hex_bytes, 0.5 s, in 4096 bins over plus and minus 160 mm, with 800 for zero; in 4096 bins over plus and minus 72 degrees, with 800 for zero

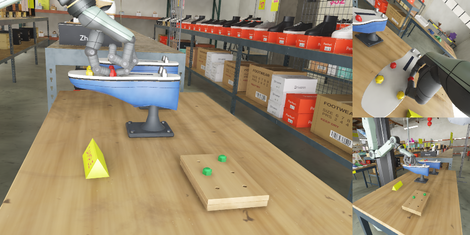R -143 142 777, 1 100 0, 95 -1 32, 2, tips 22 41 128, 26 70 130, 8 53 77, -13 51 68. Base. Camera 297, 2 29 96, 100 -6 0

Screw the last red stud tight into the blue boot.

80280F7A6805800625F817E57358627EF8B985E800800800800800800800800800
